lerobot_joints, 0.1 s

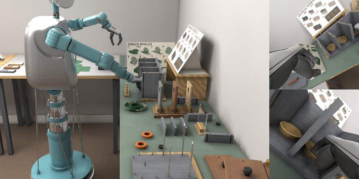R joints 69 7 -109 64 5 -62 110, 619 -58 40, 39 -5 -92, 91 -14 39, 22, tips 15 28 124, 21 65 125, 4 65 125. L joints 69 70 -52 125 62 -82 50, 459 308 302, 0 0 -100, -100 0 0, 22, tips 15 -28 125, 21 -65 126, 4 -65 126. Torso joints 379. Base. Camera 158 -1919 788, 19 91 -36, 98 -19 2
{"right_j1.pos": 69.2, "right_j2.pos": 7.4, "right_j3.pos": -108.7, "right_j4.pos": 63.5, "right_j5.pos": 5.0, "right_j6.pos": -61.6, "right_j7.pos": 110.5, "right_grip.pos": 23, "right_thumb_x.pos": 15.1, "right_thumb_y.pos": 28.3, "right_thumb_z.pos": 124.2, "right_index_x.pos": 21.4, "right_index_y.pos": 65.4, "right_index_z.pos": 125.2, "right_middle_x.pos": 3.7, "right_middle_y.pos": 65.4, "right_middle_z.pos": 125.2, "left_j1.pos": 68.8, "left_j2.pos": 70.1, "left_j3.pos": -52.3, "left_j4.pos": 125.0, "left_j5.pos": 61.8, "left_j6.pos": -82.1, "left_j7.pos": 50.1, "left_grip.pos": 23, "left_thumb_x.pos": 14.8, "left_thumb_y.pos": -28.2, "left_thumb_z.pos": 124.5, "left_index_x.pos": 20.6, "left_index_y.pos": -65.4, "left_index_z.pos": 125.7, "left_middle_x.pos": 4.1, "left_middle_y.pos": -65.1, "left_middle_z.pos": 125.6, "t1.pos": 378.7, "forward.pos": 0.0, "left.pos": 0.0, "turn_left.pos": 0.0}

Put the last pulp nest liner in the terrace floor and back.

{"right_j1.pos": 69.6, "right_j2.pos": 7.4, "right_j3.pos": -108.2, "right_j4.pos": 63.7, "right_j5.pos": 6.8, "right_j6.pos": -61.3, "right_j7.pos": 109.1, "right_grip.pos": 23, "right_thumb_x.pos": 15.0, "right_thumb_y.pos": 27.8, "right_thumb_z.pos": 124.3, "right_index_x.pos": 21.4, "right_index_y.pos": 65.8, "right_index_z.pos": 125.1, "right_middle_x.pos": 3.7, "right_middle_y.pos": 65.5, "right_middle_z.pos": 125.1, "left_j1.pos": 68.8, "left_j2.pos": 70.1, "left_j3.pos": -52.3, "left_j4.pos": 124.9, "left_j5.pos": 61.8, "left_j6.pos": -82.1, "left_j7.pos": 50.1, "left_grip.pos": 23, "left_thumb_x.pos": 14.8, "left_thumb_y.pos": -27.5, "left_thumb_z.pos": 124.5, "left_index_x.pos": 20.6, "left_index_y.pos": -65.0, "left_index_z.pos": 125.7, "left_middle_x.pos": 4.1, "left_middle_y.pos": -65.2, "left_middle_z.pos": 125.5, "t1.pos": 378.7, "forward.pos": 0.1, "left.pos": -0.2, "turn_left.pos": 0.0}
